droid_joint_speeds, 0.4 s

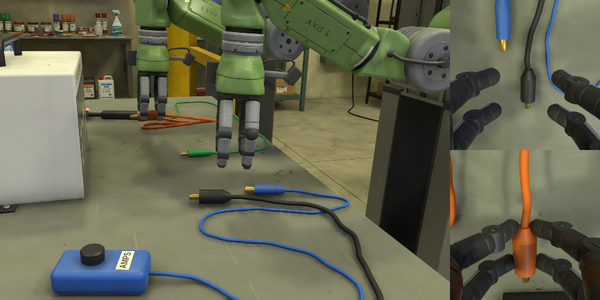R joints -6 -14 73 56 122 145 38, 506 -158 70, 5 0 -100, 1 100 0, 7, tips 19 -12 145, 18 12 145, -18 16 146, -18 -16 146. L joints -4 -39 85 72 116 153 16, 419 175 85, 5 -1 -100, 23 97 0, 45, tips 18 31 146, 18 -30 147, -18 -30 147, -18 30 147. Torso joints 742. Base. Camera 607 765 293, -27 -91 -31, -96 28 3

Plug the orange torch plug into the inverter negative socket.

[0.04, 0.72, -0.53, -0.31, 0.21, -0.28, 0.16, 1.00, 0.000, 0.000, 0.000, 0.000, 0.000, 0.000, 0.000, 0.000, 0.000, 0.000, 0.000, 0.000, 0.00, -0.02, 0.00, 0.02, 0.00, 0.00, 0.00, 0.64, 0.000, 0.000, 0.000, 0.000, 0.000, 0.000, 0.000, 0.000, 0.000, 0.000, 0.000, 0.000, 0.000, 0.000, 0.000, 0.000]
